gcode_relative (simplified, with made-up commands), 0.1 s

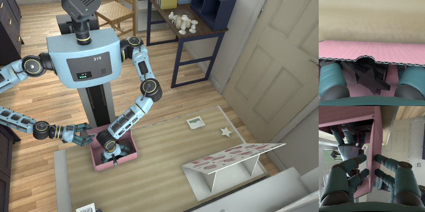R 349 -87 166, 23 90 -37, -97 25 0, 14, tips 19 -18 128, 19 12 126, -19 13 127, -19 -13 127. L 444 -5 32, -3 11 -99, -1 -99 -11, 112, tips 18 69 129, 19 -65 131, -19 -76 126, -19 68 130. Base. Camera 931 -46 1051, -56 31 -77, 40 91 8

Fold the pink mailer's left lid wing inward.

T1 G91 G1 X-1.4 Y2.2 Z-0.6 A0.0 B0.0 C1.7 S5.2
T1 M100 (thumb) 0.0 4.2 -1.2
T1 M100 (index) 0.0 -5.1 -1.9
T1 M100 (middle) 0.0 -3.9 -1.2
T1 M100 (ring) 0.0 4.2 -1.1
T2 G91 G1 X0.0 Y0.0 Z0.0 A0.0 B0.0 C0.0 S88.9
T2 M100 (index) 0.0 -1.7 -0.2
T2 M100 (middle) 0.0 -1.2 -0.2
T2 M100 (ring) 0.0 2.6 0.0
